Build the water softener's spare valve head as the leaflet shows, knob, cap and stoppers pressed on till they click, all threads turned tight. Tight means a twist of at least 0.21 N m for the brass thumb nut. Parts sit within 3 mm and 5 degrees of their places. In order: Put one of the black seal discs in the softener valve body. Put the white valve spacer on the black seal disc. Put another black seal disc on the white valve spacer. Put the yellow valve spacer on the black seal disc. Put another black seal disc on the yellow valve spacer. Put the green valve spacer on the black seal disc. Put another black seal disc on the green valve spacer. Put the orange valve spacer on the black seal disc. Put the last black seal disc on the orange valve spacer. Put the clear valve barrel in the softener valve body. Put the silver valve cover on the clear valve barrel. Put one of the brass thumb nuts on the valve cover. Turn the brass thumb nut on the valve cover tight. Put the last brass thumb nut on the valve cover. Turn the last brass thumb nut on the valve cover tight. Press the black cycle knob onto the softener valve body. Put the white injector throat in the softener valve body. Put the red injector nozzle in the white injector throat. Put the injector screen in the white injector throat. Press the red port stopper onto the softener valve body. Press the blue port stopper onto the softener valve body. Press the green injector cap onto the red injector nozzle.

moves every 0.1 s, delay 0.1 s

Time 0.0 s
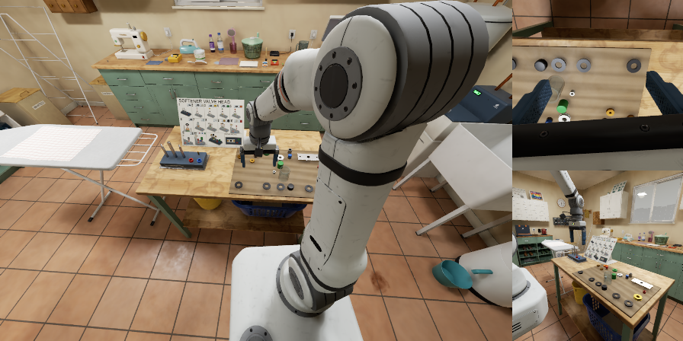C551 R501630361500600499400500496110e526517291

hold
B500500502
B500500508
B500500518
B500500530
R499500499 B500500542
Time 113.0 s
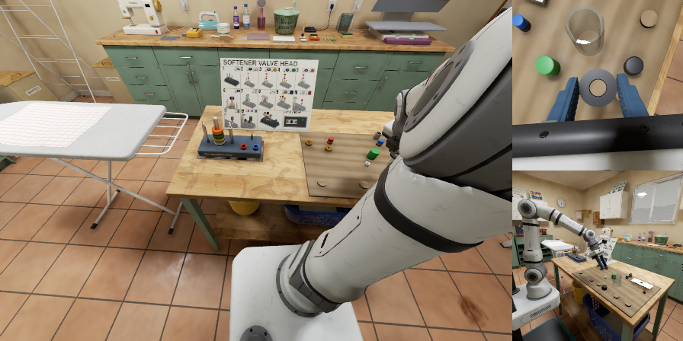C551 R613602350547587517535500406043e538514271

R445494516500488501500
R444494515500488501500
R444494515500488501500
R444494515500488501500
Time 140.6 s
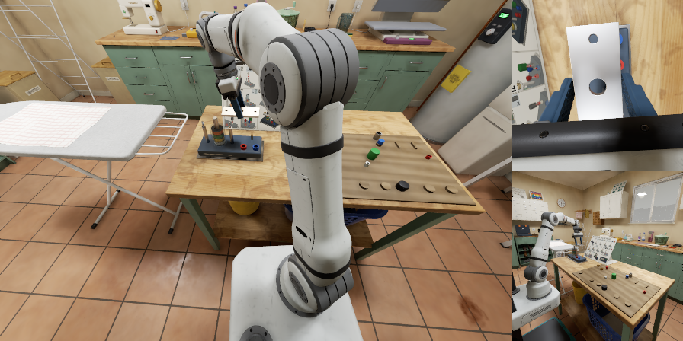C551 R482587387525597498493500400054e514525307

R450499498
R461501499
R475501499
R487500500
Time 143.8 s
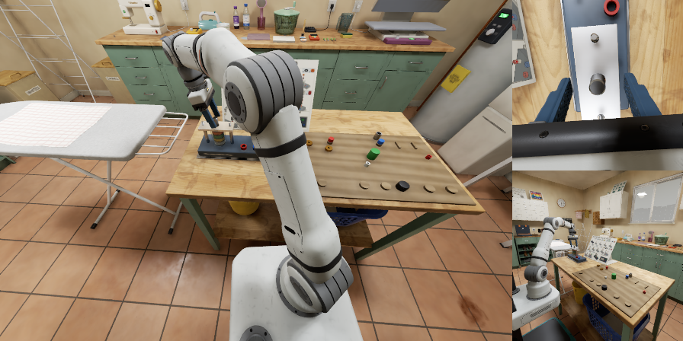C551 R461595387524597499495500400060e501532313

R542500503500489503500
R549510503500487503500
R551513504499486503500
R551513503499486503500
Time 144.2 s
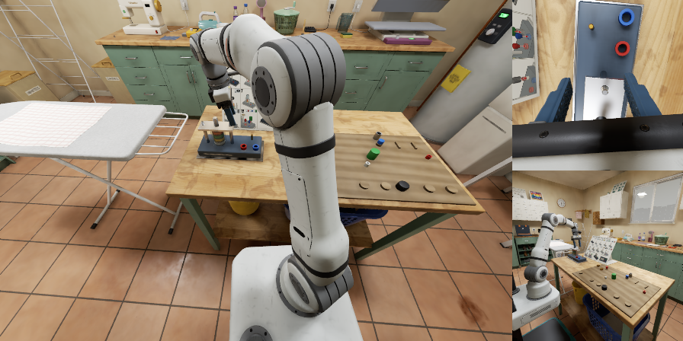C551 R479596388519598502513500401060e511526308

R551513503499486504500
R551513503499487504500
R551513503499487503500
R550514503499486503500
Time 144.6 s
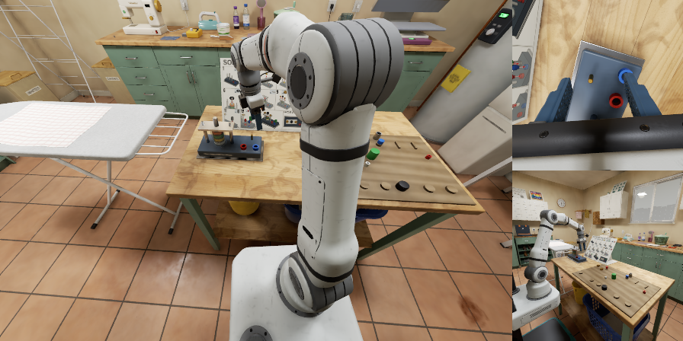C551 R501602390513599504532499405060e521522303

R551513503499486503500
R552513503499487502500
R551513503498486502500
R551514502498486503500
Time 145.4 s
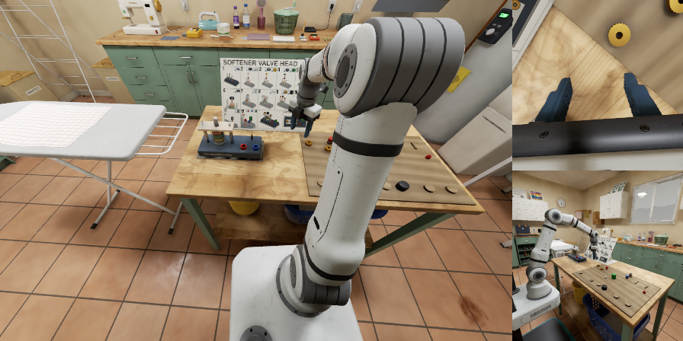C551 R545613392502600502567500426060e537522304

R532508501498492501500
R519505501499495501500
R508502500
hold
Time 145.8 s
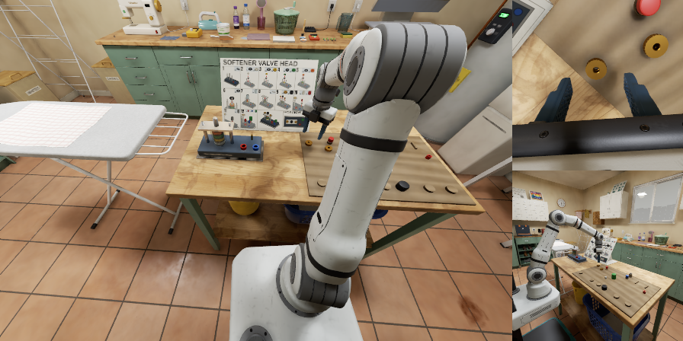C551 R557617393499600500575500434060e542523308

hold
hold
R498507500500500500481
R497516500
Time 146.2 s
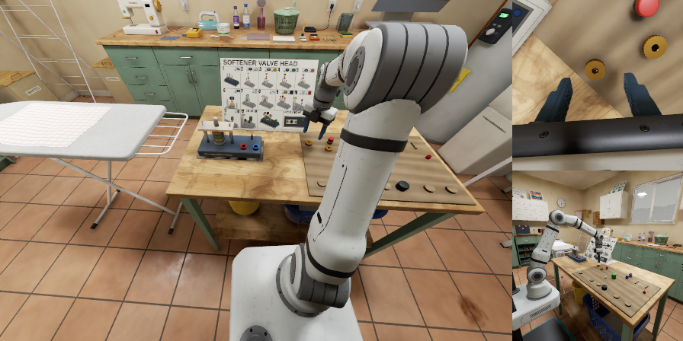C551 R557617393500600500575500434060e542523308

R497523500
R497525499
R498522499
R499517500
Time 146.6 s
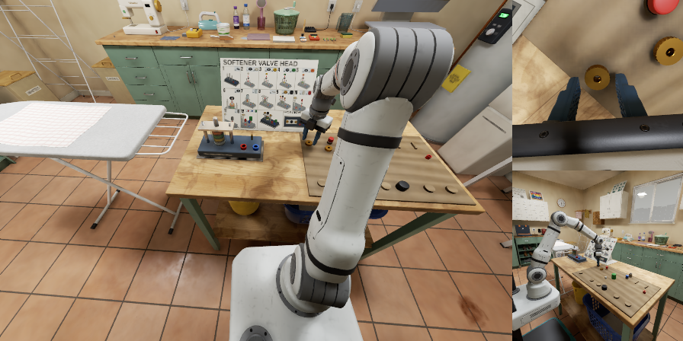C551 R555627393500600500575500434041e542525311

R500508500
R500502500
R500500500
hold
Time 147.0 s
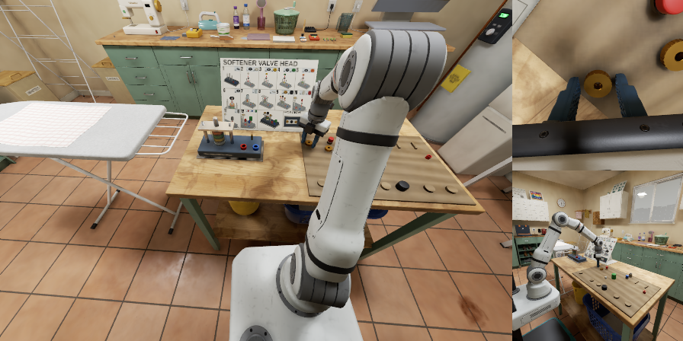C551 R555630393500600500575500434041e542526313

R500500500500500500460
hold
hold
hold
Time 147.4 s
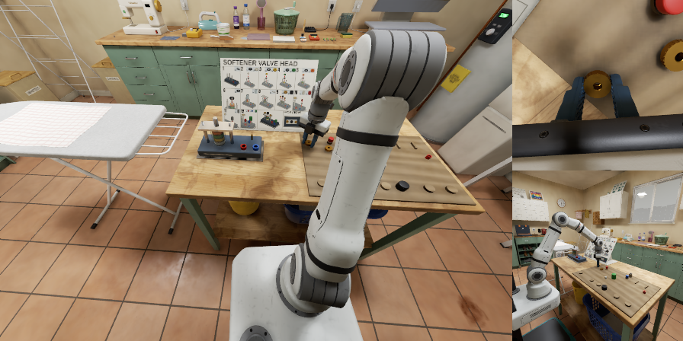C551 R555630393500600500575500434029e542526313

R500498500
R499489500
R495478499500499500500
R482474499500495500500
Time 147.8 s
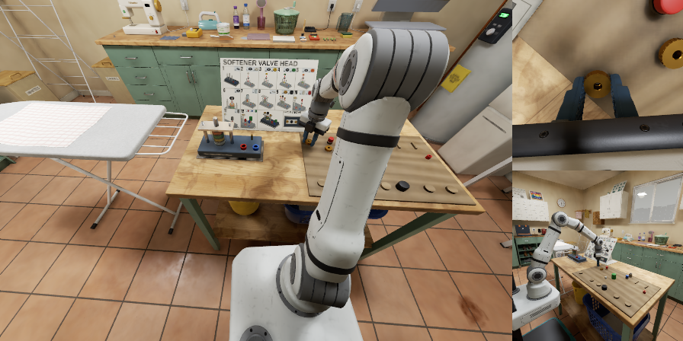C551 R555627393500600500575500434029e542525312

R468476499500490500500
R457479498500487500500
R452480497500486500500
R451480497500486500500
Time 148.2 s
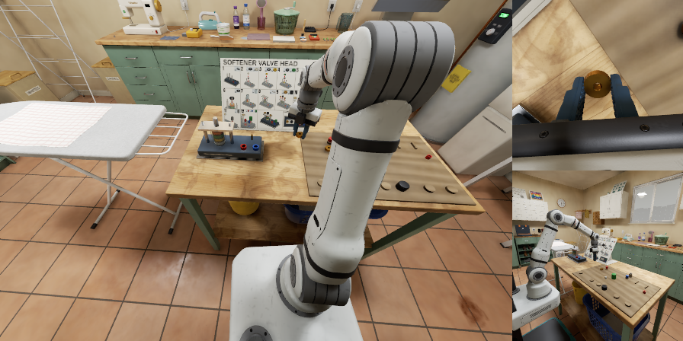C551 R540617392500600500584500446029e537523307

R451478498500485500500
R452477498500485501500
R452477498500486501500
R453476498500486500500
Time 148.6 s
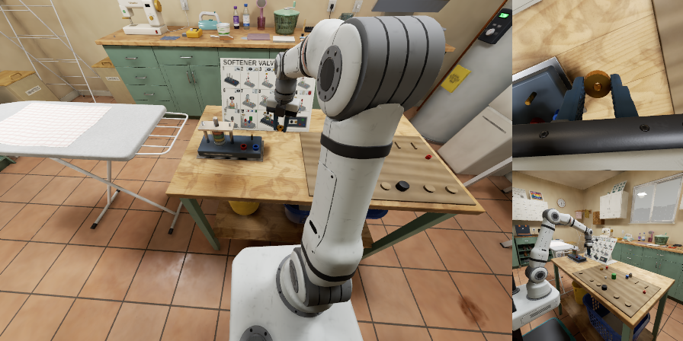C551 R519608391500600500594500466029e531521303

R453476498499486500500
R453476498499486501500
R453477498500486501500
R453476498500486500500
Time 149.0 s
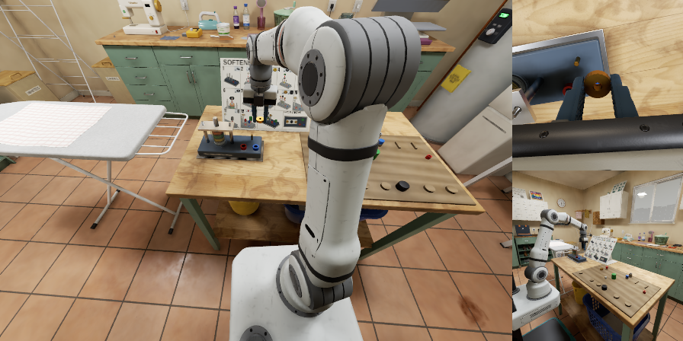C551 R499597390500600500599500486029e525521303

R452476498500486500500
R451479498500485501500
R451482498500484501500
R450486498500484500500
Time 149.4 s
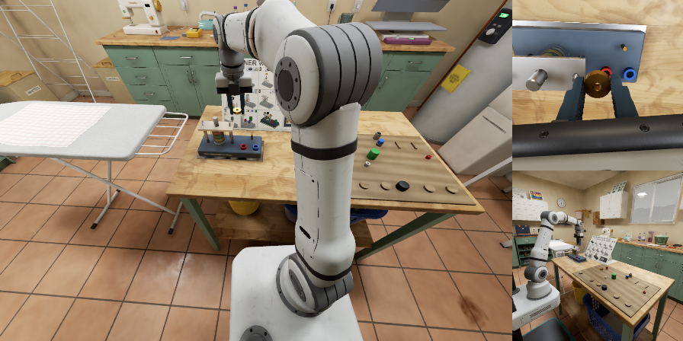C551 R478587389500600500600500509029e518523305

R449491498500485500500
R449495497500486501500
R453498497500487501500
R463501498500490500500
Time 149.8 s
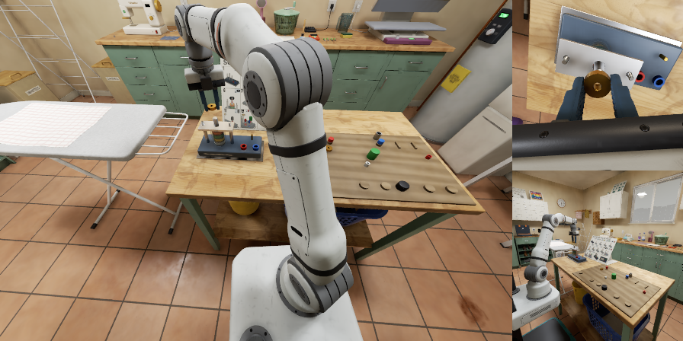C551 R456584388500600500595500531029e508528309

R475502499500493500500
R488500500500496501500
R495500500500498501500
hold
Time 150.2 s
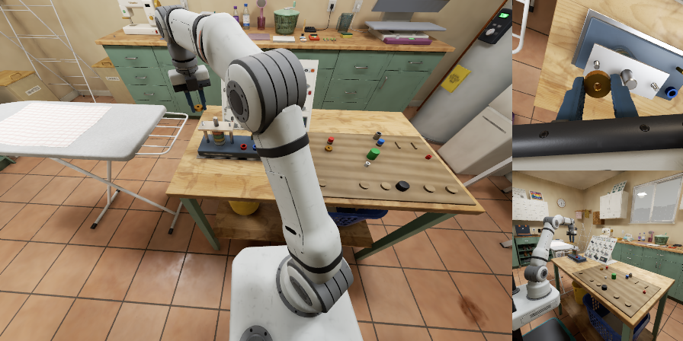C551 R447584387500600500592500539029e502531313

hold
hold
hold
R500509499
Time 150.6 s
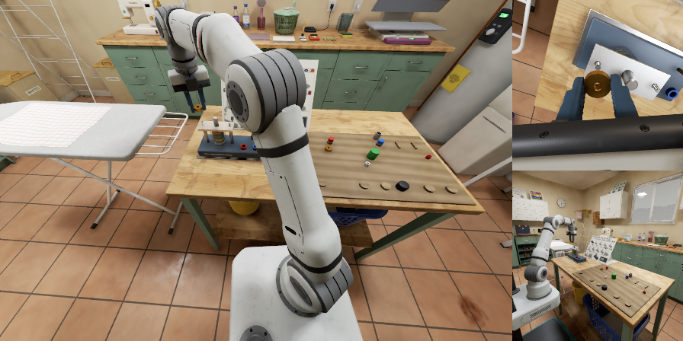C551 R447585387500600500592500540029e502531313

R500519499
R500523499
R501521499
R501516499
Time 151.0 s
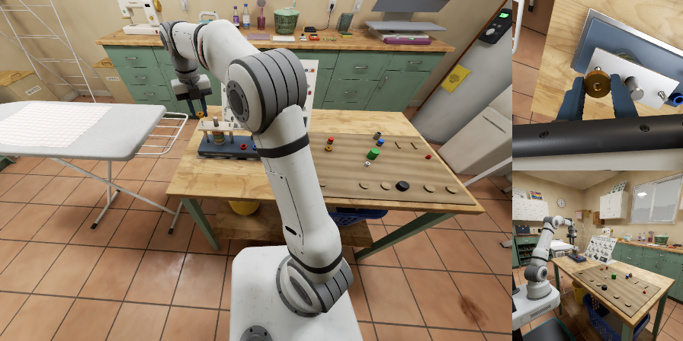C551 R447592387500600500592500540029e502531312

R500511500
R500509500
R500509500
R500506499
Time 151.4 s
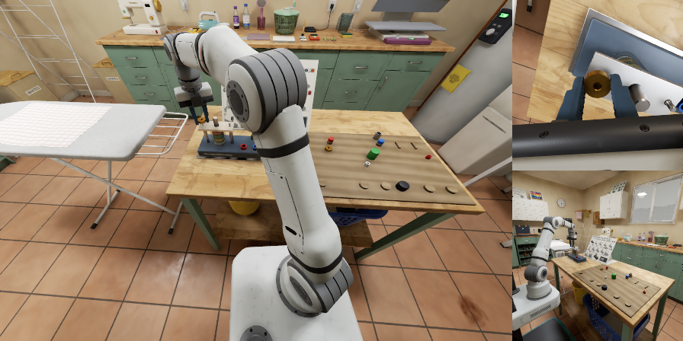C551 R447598387500600500592500539029e502531312

hold
hold
R499501499500523500500
R499501499500546500500
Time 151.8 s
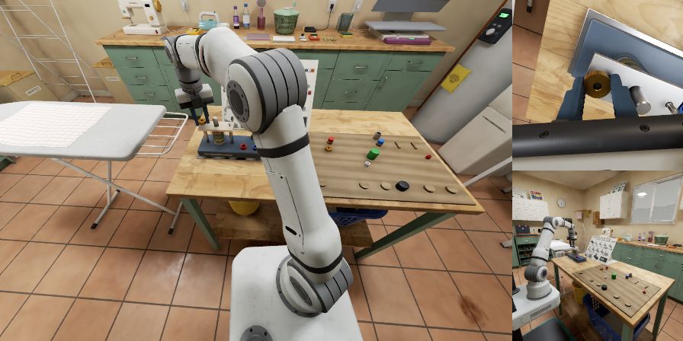C551 R447598387500600500593500536028e502531312

R500501499500555500500
R500501499500556500500
R500501499500556501500
R501501499500557501500
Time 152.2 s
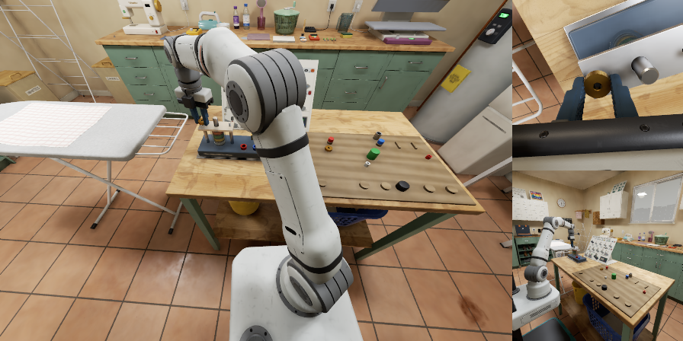C551 R447598387500600501591500457028e501531312

R501501499499557501500
R502501499499557500500
R502501499500556500500
R502501499500556500500
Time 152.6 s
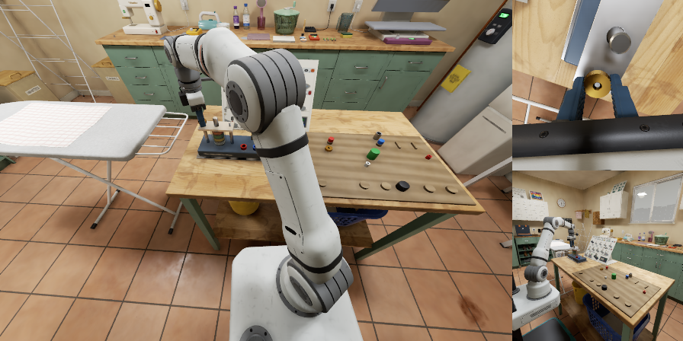C551 R447598387500600500529500404028e502531312

R502501498500557500500
R502501498500557500500
R502501497500557500500
R502501497499557500500
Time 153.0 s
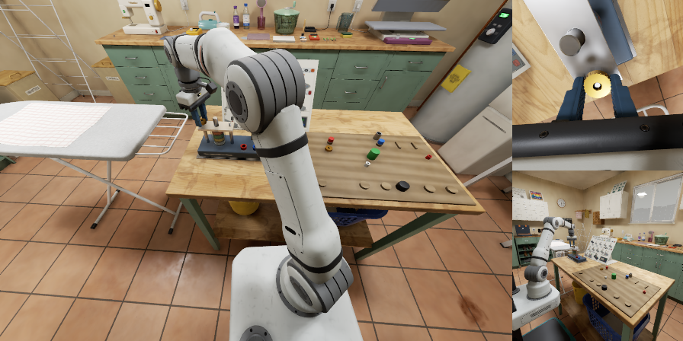C551 R447599388500600501449500414028e501532313

R502500496499556501500
R502500496499556500500
R501500496499557500500
R501500496499557500500
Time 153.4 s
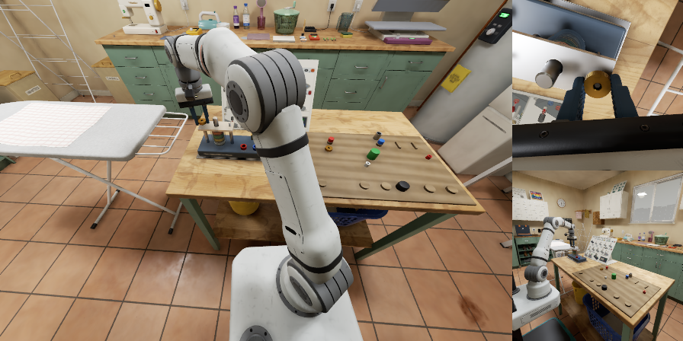C551 R447599388500600501402500481028e502531312

R500500496499556501500
R500500496499556501500
R499500496499557501500
R499500496500557501500
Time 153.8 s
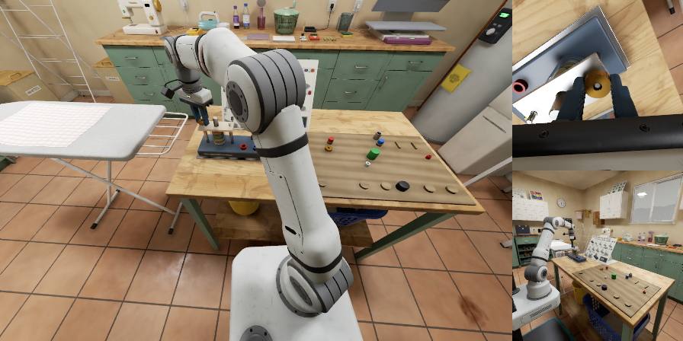C551 R447599388500600500420500560028e501532313

R499500496500556501500
R499500497500556501500
R498500497500556501500
R498500497500556502500
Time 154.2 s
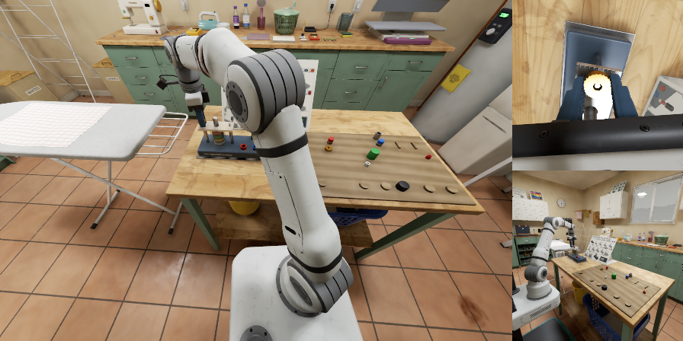C551 R447599387501600500490500600028e501532313

R498500498501557502500
R498500498500553501500
R499500498500533500500
R499500499500512500500
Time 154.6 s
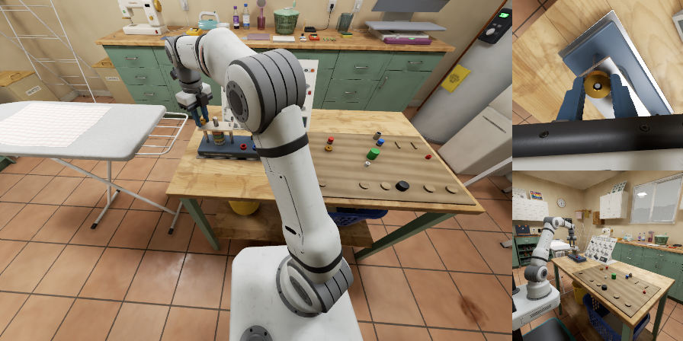C551 R447599387500600500563500578028e501532313

hold
hold
R499500499500501500510
R499500499500501500509
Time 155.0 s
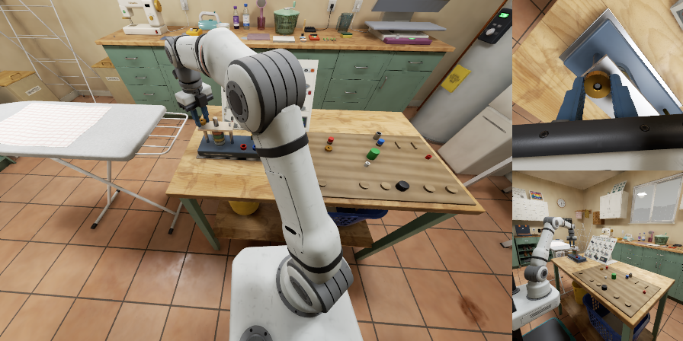C551 R447599387500600500566500575028e501532313

hold
hold
R500499500500487500500
R500499500500465500500
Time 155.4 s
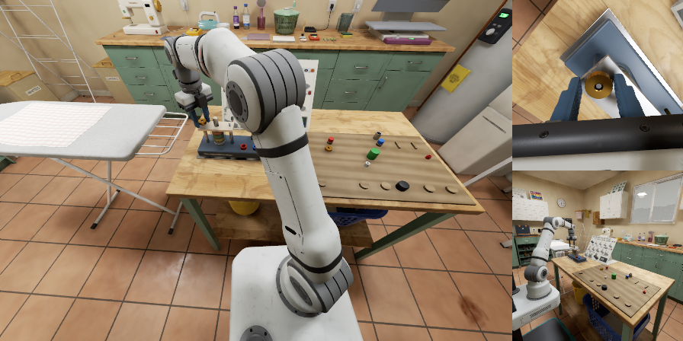C551 R447599387500600500565500576037e501532313

R500500499500450500500
R500500499500445500500
R500500500500444500500
R500500500500444499500
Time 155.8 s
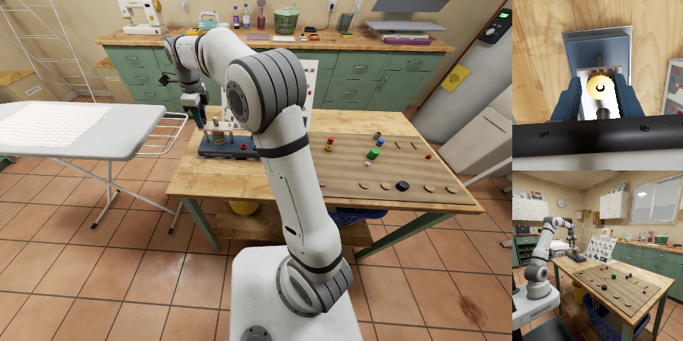C551 R447599387500600500497500600037e502531312

R500500500500444499500
R500499500500444500500
R501499500499444500500
R500500500500445499500
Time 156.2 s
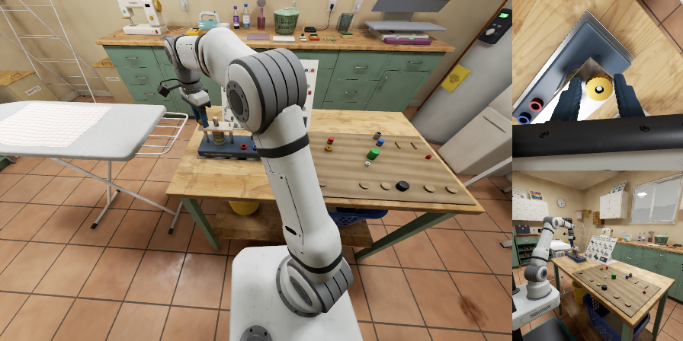C551 R447599387500600500424500565037e502531312

R499500500500445499500
R500500500500444499500
R501500500500444500500
R500500500500444500500
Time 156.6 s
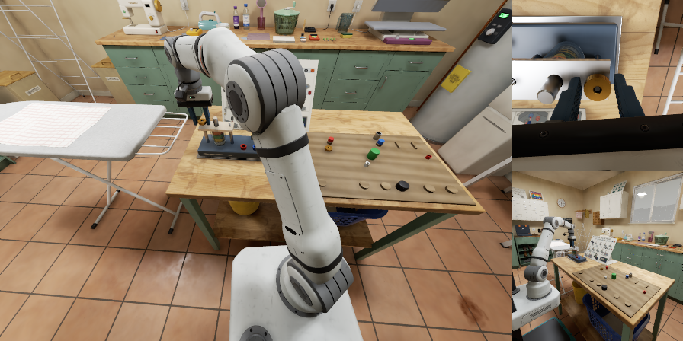C551 R447599387500600500401500488037e501531312

R500499500500444499500
R500500500500444499500
R500500500500444499500
R500500500500445499500
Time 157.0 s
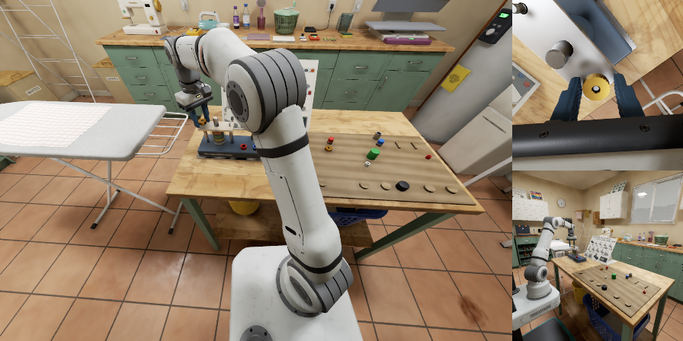C551 R447599387500600500443500418037e502531312

R500500500500445499500
R500500500499444500500
R500499499499444500500
R500500500500444500500
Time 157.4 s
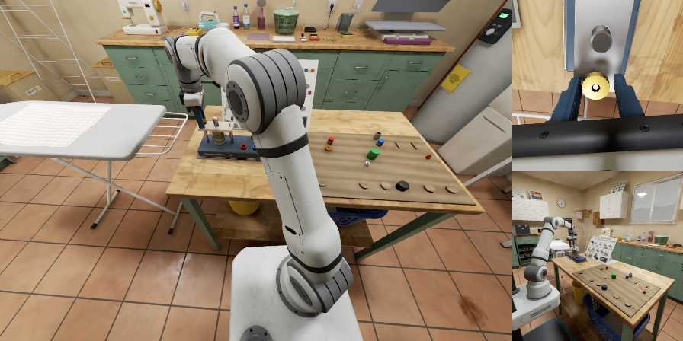C551 R447599387500600500522500402037e501532313

R500500499501444499500
R501500500500444499500
R500499500500444500500
R500500500500445500500
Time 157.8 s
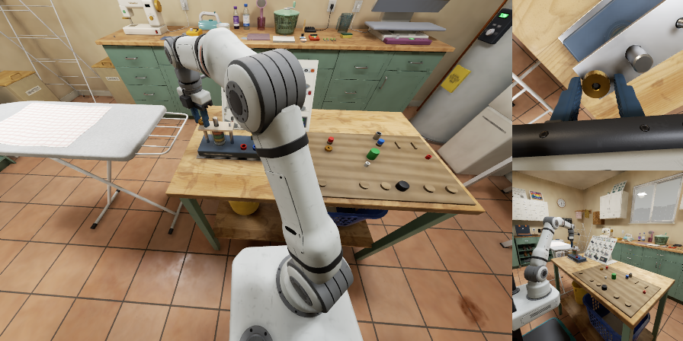C551 R447599387500600500587500451037e501531313

R500499499500445500500
R500500500500444499500
R500500501500456500500
R500500500500479500500
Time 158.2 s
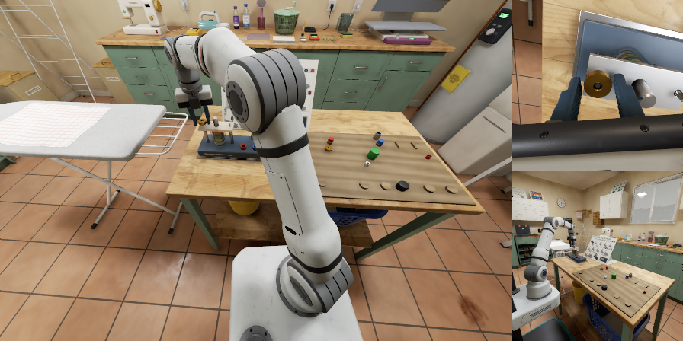C551 R447599387500600500595500530037e501531312

R500499500500495500500
hold
R500500500
R501500500500500500463
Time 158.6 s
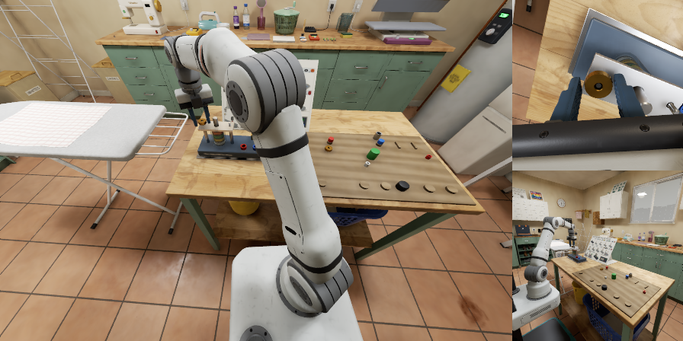C551 R447599387500600500592500539037e501531313

hold
hold
R500500499
hold
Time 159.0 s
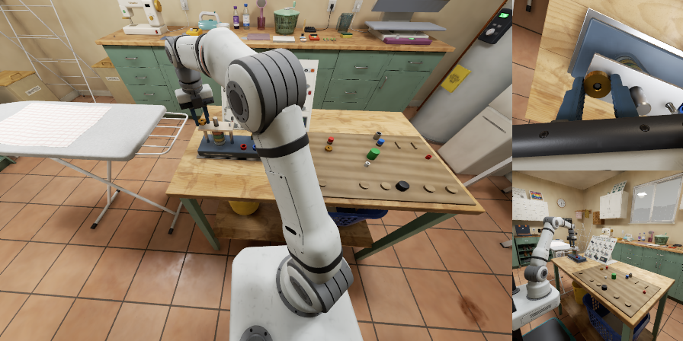C551 R447599387500600500592500540029e502531313

hold
R499500499500513500500
R499500499500535500500
R500500499500550500500
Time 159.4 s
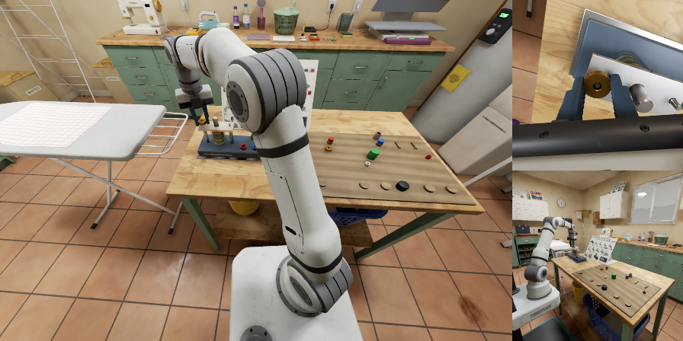C551 R447599387500600500597500526028e501531312

R500500499500555501500
R500500499500556501500
R501500500500556500500
R501500500500556500500
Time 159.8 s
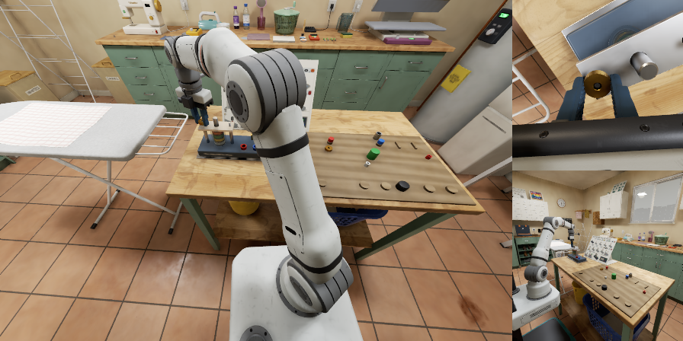C551 R447599387500600500585500448028e502531312

R501500499500556500500
R502500499500556501500
R502500499500556501500
R502500498500556500500
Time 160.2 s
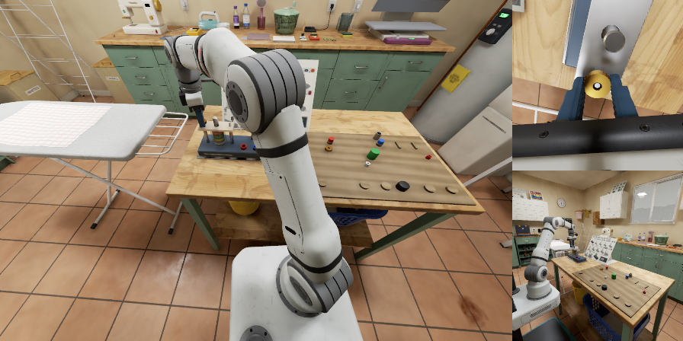C551 R447599387500600500519500402028e502532312

R502500498500556500500
R502500497500556500500
R502500497500557500500
R502500497499556500500
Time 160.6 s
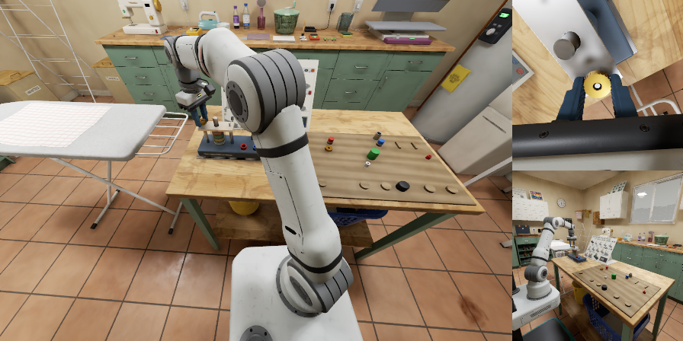C551 R447599387500600501439500420028e501532312

R502500496499556500500
R501500496499556500500
R501500496499556501500
R500500496499556501500
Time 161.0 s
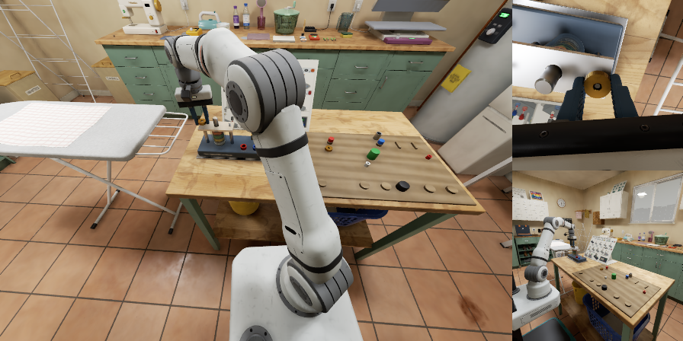C551 R447599388500600501400500492028e501532312

R500500496499556501500
R500500496500556501500
R499500496500556501500
R499500496499556501500
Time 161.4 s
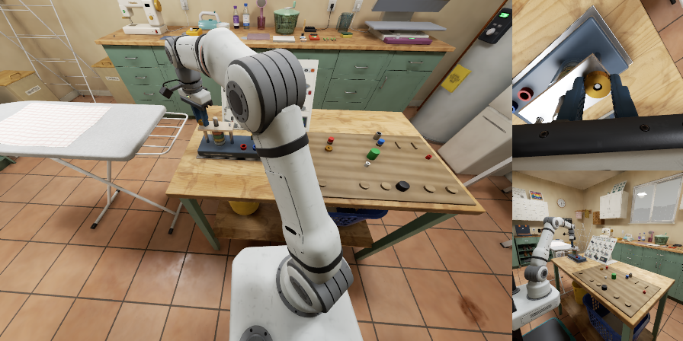C551 R447599388500600501427500568028e501532312

R499500496499556501500
R499500497500556501500
R498500497500556501500
R498500497500555501500
